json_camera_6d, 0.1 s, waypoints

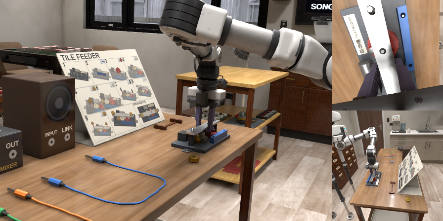R 122 49 1257, -5 98 21, 87 15 -47, 29. Base. Camera 373, 5 -97 -22
{"arm": {"position": [0.122, 0.049, 1.257], "rotation": [0.494, -0.163, 0.854, 0.868, 0.148, -0.474], "gripper": 0.029}, "base": [0.000, 0.000, 0.000]}

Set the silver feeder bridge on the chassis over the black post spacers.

{"arm": {"position": [0.122, 0.048, 1.256], "rotation": [0.503, -0.164, 0.849, 0.863, 0.147, -0.483], "gripper": 0.042}, "base": [-0.001, 0.000, 0.000]}
